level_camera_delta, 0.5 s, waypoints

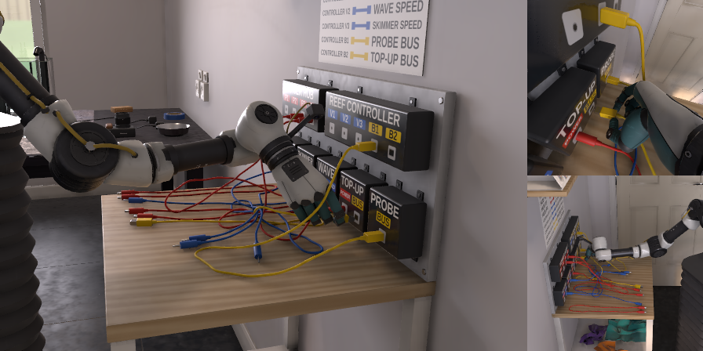R 128 323 883, 47 88 11, 28 -3 -96, 4, tips 17 33 107, 20 59 109, 6 45 63, -10 43 56, -22 42 51. Base. Camera 373, 0 26 97, 100 -1 0

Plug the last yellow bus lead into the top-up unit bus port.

R508498503500501500496t501510495i501489494m500500500r500500500l500500500 B500500500
